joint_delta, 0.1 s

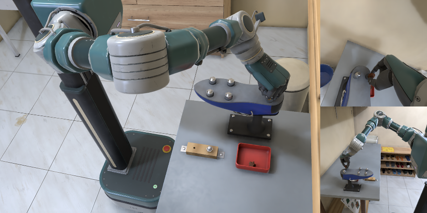R joints 115 26 -124 105 -113 68 -75, 585 -63 216, 1 -1 -100, 94 -34 1, 5, tips 16 32 124, 16 60 126, 7 45 62, -10 43 56, -22 41 51. Torso joints 723. Base. Camera 546 -635 896, -29 55 -78, 95 28 -16

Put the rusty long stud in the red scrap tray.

R513499500499515500493495t501514496i502485495m500500500r500500500l501500501 B500500500
